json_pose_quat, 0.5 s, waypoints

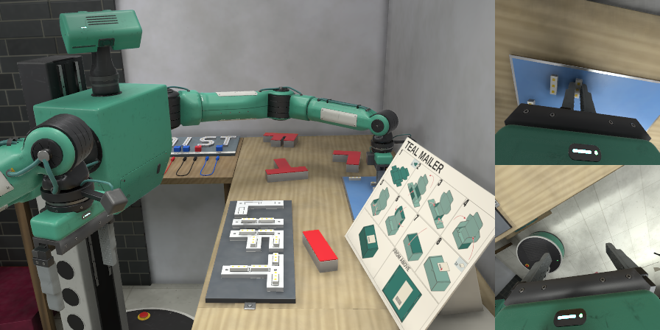R 405 -563 222, 0 0 -100, 0 -100 0, 110. L 741 401 20, 0 0 -100, 27 -96 0, 11. Base. Camera 862 -1034 606, -35 87 -34, 93 35 -4
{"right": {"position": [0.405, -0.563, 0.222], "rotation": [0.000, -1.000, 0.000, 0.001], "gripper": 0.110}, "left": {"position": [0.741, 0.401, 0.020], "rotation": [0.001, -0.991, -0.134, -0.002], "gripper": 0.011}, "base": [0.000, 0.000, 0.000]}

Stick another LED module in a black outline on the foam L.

{"right": {"rotation": [0.000, -1.000, 0.000, 0.000]}, "left": {"position": [0.736, 0.398, 0.052], "gripper": 0.007}}
